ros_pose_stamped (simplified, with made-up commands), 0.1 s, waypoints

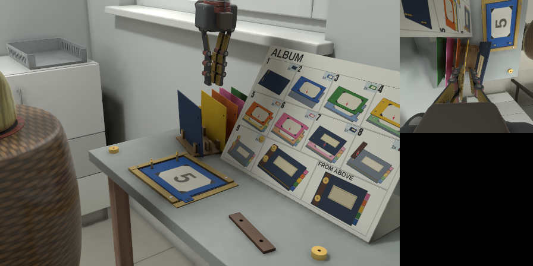R 598 -3 182, -3 4 -100, -99 16 4, 13. Base. Camera -108 -814 452, 59 72 -37, 77 -63 0
pose: {position: {x: 0.5976, y: -0.0031, z: 0.1818}, orientation: {x: -0.648, y: 0.761, z: 0.026, w: 0.003}}
gripper: {position: 0.0130}
base: {forward: 0.0000, left: 0.0000, turn_left: 0.000}

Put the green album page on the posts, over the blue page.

pose: {position: {x: 0.6005, y: 0.0003, z: 0.1751}, orientation: {x: -0.801, y: 0.599, z: 0.001, w: 0.000}}
base: {forward: -0.0001, left: 0.0000, turn_left: 0.000}
